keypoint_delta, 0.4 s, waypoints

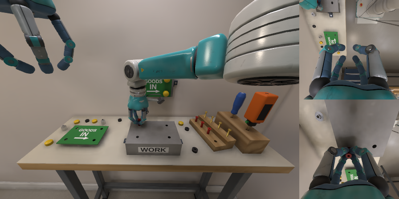R -46 266 350, -1 100 2, -79 0 -61, 5, tips 0 -10 122, 9 0 122, 0 8 122, -9 0 122. L -189 19 191, 1 100 1, 70 0 -71, 30, tips 0 22 123, 22 0 123, 0 -22 123, -22 0 123. Base. Head 0 25. Camera 348, 0 42 91, 100 0 0

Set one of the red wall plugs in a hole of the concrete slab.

R499505500504500483503500518t500506497i487497492m500491495r513497492 L500500501497501503503501497t500500500i500500500m500500500r500500500 B500500500 E500500
